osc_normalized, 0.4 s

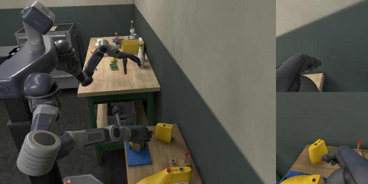R 444 -152 131, 5 69 -73, 100 -3 4, 86, tips 15 -4 125, 21 97 127, 4 99 126, -12 99 122, -28 97 106. L 472 343 248, 33 -13 -93, -87 -43 -25, 96, tips 15 12 123, 21 -106 124, 4 -106 125, -13 -107 122, -28 -104 102. Base. Camera 365 -938 823, 9 86 -51, 99 -12 -2

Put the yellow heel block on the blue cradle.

[0.086, 0.065, -0.012, -0.114, 0.135, -0.361, -0.68, 0.001, 0.016, -0.001, -0.002, 0.006, -0.003, 0.000, -0.001, 0.000, 0.000, -0.018, 0.000, 0.002, -0.016, 0.008, 0.000, 0.000, 0.000, 0.000, 0.000, 0.000, -1.00, 0.000, 0.000, 0.000, 0.000, 0.000, 0.000, 0.000, 0.000, 0.000, 0.000, 0.000, 0.000, 0.000, 0.000, 0.000, 0.000, 0.000, 0.000]
